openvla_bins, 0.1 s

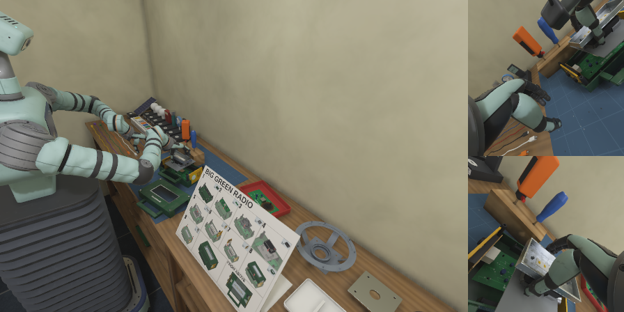R -279 10 1199, 4 83 56, 78 -38 50, 69, tips 13 -3 105, 18 77 105, 3 81 105. L -481 -34 1217, -4 86 51, -60 39 -70, 38, tips 12 -14 105, 18 -65 106, 3 -64 105. Base. Camera 738, 4 -86 -51

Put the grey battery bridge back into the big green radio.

128 133 133 128 128 128 173 128 128 128 128 128 128 128 128 128 128 128 128 128 128 128 121 128 128 128 128 128 128 128 128 128 128 128 128
